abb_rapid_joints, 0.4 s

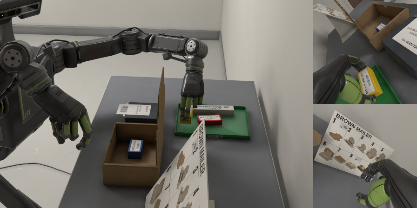R joints 116 68 -68 96 -93 103 -153, 440 -378 1146, 0 0 -100, 100 0 0, 34, tips 15 23 125, 24 71 125, 6 71 125, -10 40 66, -22 39 59. L joints 93 48 -85 69 122 -79 -61, 547 249 920, 0 -1 -100, -16 99 0, 64, tips 15 -9 125, 23 -88 125, 6 -88 125, -9 -40 59, -21 -40 53. Torso joints 306. Base. Camera 912 -1204 1723, -28 84 -46, 95 32 1
T_ROB_R: MoveAbsJ [116.4,67.5,-67.7,95.7,-92.8,102.8,-152.8], vmax, fine, tool0;
T_ROB_R: g_MoveTo 33.5;
T_ROB_R: Set_thumb [15.0,22.6,124.6];
T_ROB_R: Set_index [23.6,71.2,125.1];
T_ROB_R: Set_middle [5.9,71.0,124.9];
T_ROB_R: Set_ring [-10.1,39.9,66.5];
T_ROB_R: Set_little [-21.6,39.0,59.4];
T_ROB_L: MoveAbsJ [93.1,48.2,-85.1,69.3,121.8,-78.6,-60.9], vmax, fine, tool0;
T_ROB_L: g_MoveTo 64.1;
T_ROB_L: Set_thumb [15.2,-8.5,124.6];
T_ROB_L: Set_index [23.3,-87.6,125.4];
T_ROB_L: Set_middle [6.3,-87.7,125.1];
T_ROB_L: Set_ring [-9.4,-40.0,58.9];
T_ROB_L: Set_little [-21.1,-40.3,53.3];
Set_torso [306.3];
Set_base [0.0,0.0,0.0];

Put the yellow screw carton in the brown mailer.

T_ROB_R: MoveAbsJ [116.4,67.6,-67.7,95.8,-92.8,102.8,-152.8], vmax, fine, tool0;
T_ROB_R: g_MoveTo 33.8;
T_ROB_R: Set_thumb [15.1,22.5,124.7];
T_ROB_R: Set_index [23.6,71.4,125.0];
T_ROB_R: Set_middle [5.9,70.5,124.9];
T_ROB_R: Set_ring [-10.2,40.0,66.8];
T_ROB_R: Set_little [-21.3,39.2,59.8];
T_ROB_L: MoveAbsJ [100.2,58.7,-81.1,86.4,122.2,-82.9,-47.0], vmax, fine, tool0;
T_ROB_L: g_MoveTo 49.7;
T_ROB_L: Set_thumb [17.0,-38.1,119.6];
T_ROB_L: Set_index [22.3,-70.9,124.4];
T_ROB_L: Set_middle [5.5,-72.2,122.8];
T_ROB_L: Set_ring [-9.9,-41.4,56.8];
T_ROB_L: Set_little [-20.9,-41.0,51.7];
Set_base [-0.2,0.0,0.0];
